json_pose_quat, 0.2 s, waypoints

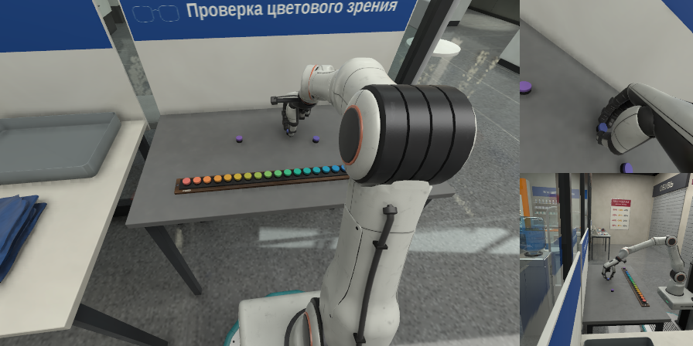R 727 -52 32, 4 0 -100, 100 -1 4, 16, tips 22 46 176, 34 84 178, 9 83 178, -14 57 86, -30 57 78. Base. Camera 21 147 564, 67 -8 -74, -11 -99 0
{"arm": {"position": [0.727, -0.052, 0.032], "rotation": [0.016, 0.709, 0.705, 0.012], "gripper": 0.016, "thumb": [0.022, 0.046, 0.176], "index": [0.034, 0.084, 0.178], "middle": [0.009, 0.083, 0.178], "ring": [-0.014, 0.057, 0.086], "little": [-0.030, 0.057, 0.078]}, "base": [0.000, 0.000, 0.000]}

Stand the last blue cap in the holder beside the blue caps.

{"arm": {"position": [0.714, -0.064, 0.057], "gripper": 0.001, "thumb": [0.022, 0.054, 0.175], "index": [0.034, 0.081, 0.177], "middle": [0.008, 0.079, 0.176], "ring": [-0.014, 0.058, 0.082], "little": [-0.030, 0.058, 0.075]}}
